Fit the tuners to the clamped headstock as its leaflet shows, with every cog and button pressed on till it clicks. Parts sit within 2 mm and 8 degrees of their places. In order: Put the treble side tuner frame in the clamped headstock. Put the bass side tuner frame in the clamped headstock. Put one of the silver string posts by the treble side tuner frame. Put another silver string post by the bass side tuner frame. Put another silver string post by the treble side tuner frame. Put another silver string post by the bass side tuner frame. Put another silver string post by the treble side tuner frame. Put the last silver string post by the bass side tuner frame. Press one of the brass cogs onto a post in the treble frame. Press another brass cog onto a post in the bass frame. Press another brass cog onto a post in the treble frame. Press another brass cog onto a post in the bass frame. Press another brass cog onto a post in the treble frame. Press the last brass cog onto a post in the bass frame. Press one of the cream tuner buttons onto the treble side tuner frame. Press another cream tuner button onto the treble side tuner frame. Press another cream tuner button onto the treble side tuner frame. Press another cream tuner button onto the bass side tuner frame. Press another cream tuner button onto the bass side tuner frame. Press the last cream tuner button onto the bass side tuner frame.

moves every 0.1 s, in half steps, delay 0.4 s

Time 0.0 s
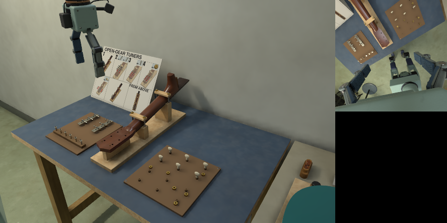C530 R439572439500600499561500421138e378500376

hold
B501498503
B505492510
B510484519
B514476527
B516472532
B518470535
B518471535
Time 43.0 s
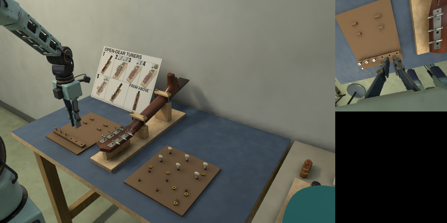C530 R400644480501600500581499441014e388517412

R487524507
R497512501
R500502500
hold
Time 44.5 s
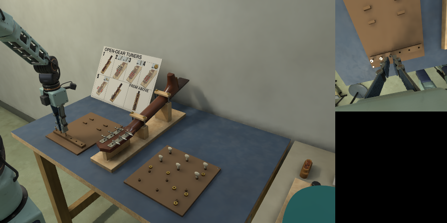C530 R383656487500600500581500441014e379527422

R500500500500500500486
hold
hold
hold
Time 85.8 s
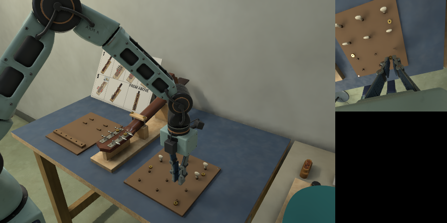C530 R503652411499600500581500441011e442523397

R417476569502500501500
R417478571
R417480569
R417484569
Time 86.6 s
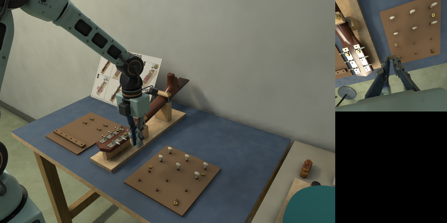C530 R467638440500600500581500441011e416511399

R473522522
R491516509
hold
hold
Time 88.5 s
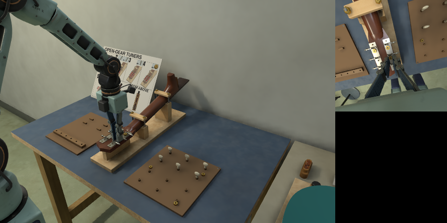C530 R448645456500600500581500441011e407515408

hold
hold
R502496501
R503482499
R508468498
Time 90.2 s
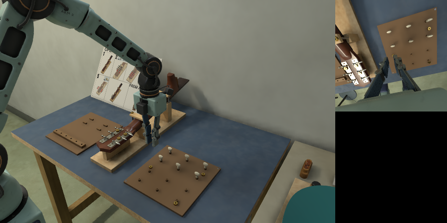C530 R485642443499600500581501441018e424518406

R599534464e568552496
R590536467e564554496
R570540476
R548544483
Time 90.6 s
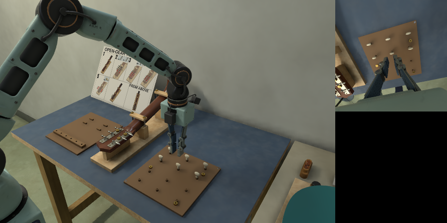C530 R507647435498600499581501441018e438527407

R523542492
R505536498
R499520502
hold
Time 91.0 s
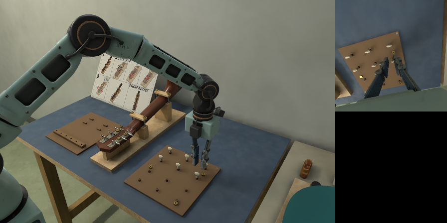C530 R525656429498600499581501441018e453540407

hold
hold
R500502500
hold
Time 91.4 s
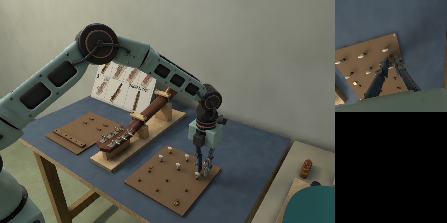C530 R526662428499600499581501441018e456545407

hold
hold
R500508500
R500516500
R501518498
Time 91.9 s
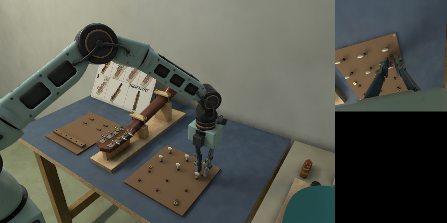C530 R526662428499600499581501441018e456544407

R501514498
hold
R500502500
R500502500500500500481
hold
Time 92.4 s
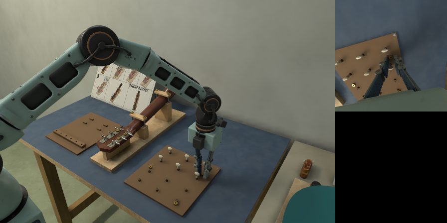C530 R526665428499600499581501441018e457546407

hold
R500500500
hold
hold
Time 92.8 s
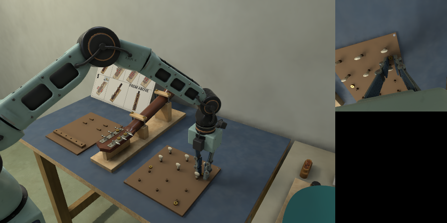C530 R526666428499600499581500441016e457546407

hold
hold
R500478500
R500456500
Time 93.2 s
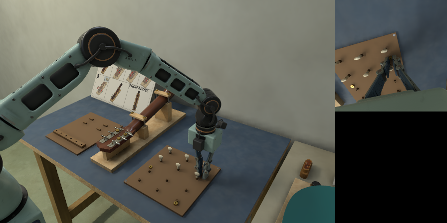C530 R526666428499600499581501441011e457546407

R492446502
R480450507
R456454519
R430456528
R411460534
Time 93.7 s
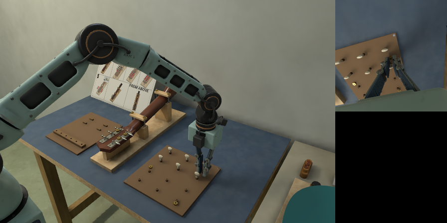C530 R526661428499600499581500441011e456544406

R408466537
R407472539
R405476538
R404478539e435466504
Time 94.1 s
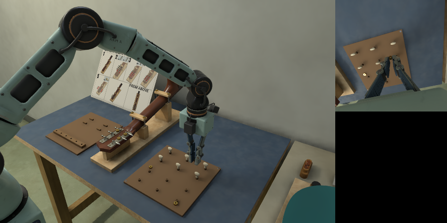C530 R517650432499600500581500441011e447534406

R404478539e434470501
R401480540500500500500
R403482537
R402484538
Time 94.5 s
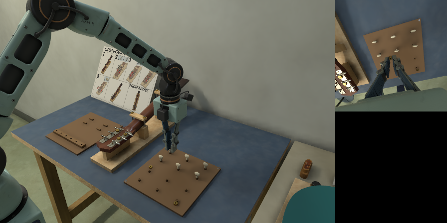C530 R496644440500600499581500441011e432523407

R403488541501500503500
R404490539
R402492538
R408500537
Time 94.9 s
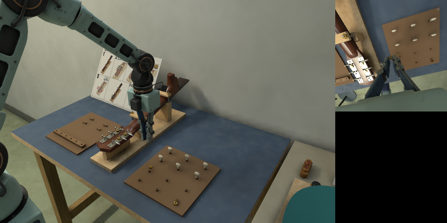C530 R475639449501600500581499441011e418516406

R413510535
R442518523
R469524511
R488516505
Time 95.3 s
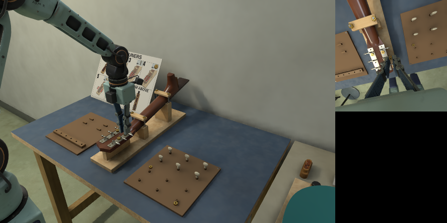C530 R453637457500600500581500441011e408513404

hold
R500500500
hold
hold
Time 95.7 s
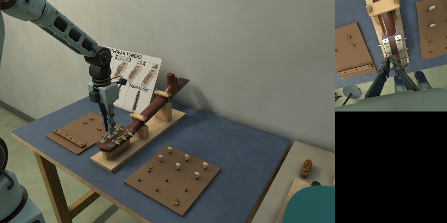C530 R440640463500600500581500441011e403513406

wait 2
R500508500
R498518499
R498518499
R500512500
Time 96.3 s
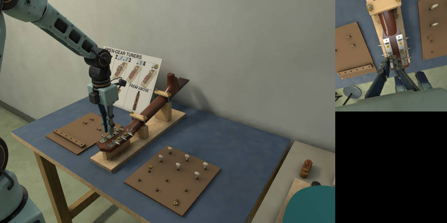C530 R439641463500600500581500441011e403514407

R500510500
R500510500
hold
R503502499
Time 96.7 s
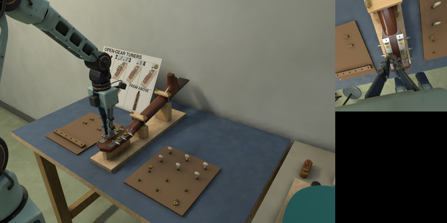C530 R439644463500600500581500441011e403515408

hold
hold
hold
R500500500500500500514
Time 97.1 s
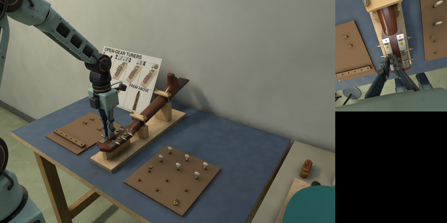C530 R439645463500600500581500441011e403515409

R500500500500500500507
hold
hold
R500496500
R501480498e489492492
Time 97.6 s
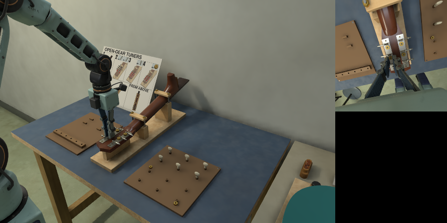C530 R439646463500600500581500441015e404515409

R506466494
R519466478
R538478459
R557490440500498500500
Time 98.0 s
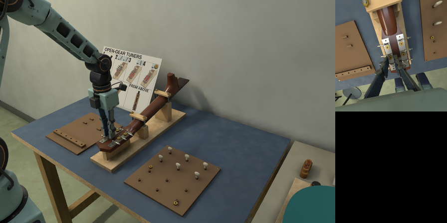C530 R439645462500600500581500441018e404515409

R570502424
R575510420500498500500
R577514419498496499500
R577516419
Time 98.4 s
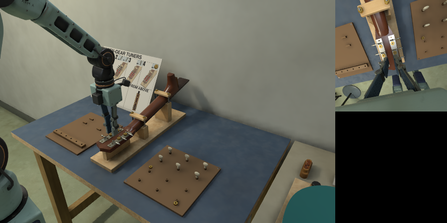C530 R445639456500600500581500442018e403512404

R572518421498498499500
R572520421
R574522422498498499500
R574526422
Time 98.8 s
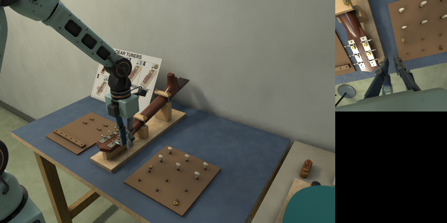C530 R462641438500600500583500444018e411510398

R574528422500498500500
R573530423498496499500e556522496
R573532423498496499500e558526497
R568538428
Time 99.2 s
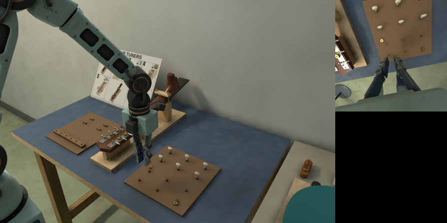C530 R478646421499600500583500445018e421512395

R560544435
R540542455
R519536476
R506520494
